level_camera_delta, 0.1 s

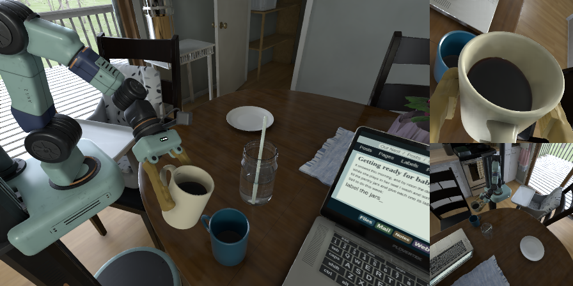R -70 328 273, 50 61 -62, -57 -31 -76, 77. Camera 513, -2 61 79, 100 4 0

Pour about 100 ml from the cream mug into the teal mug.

R503516478497495515490
